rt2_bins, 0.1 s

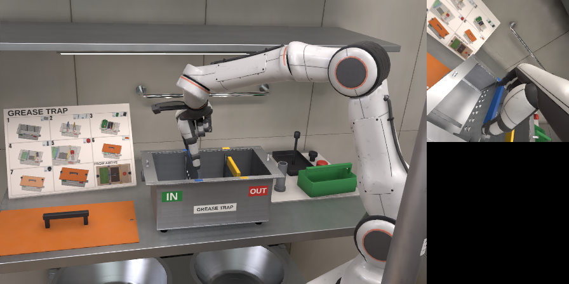R 667 108 216, -6 -15 -99, 93 -38 0, 80, tips 21 -2 177, 21 133 178, 9 64 89, -15 61 79, -31 60 72. Base. Camera -352 786 761, 74 -55 -38, -58 -81 5

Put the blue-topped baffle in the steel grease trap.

0 128 128 122 136 124 128 135 128 128 128 128 128 128 128 128 128 128 128 128 128 128 128 128 128 128
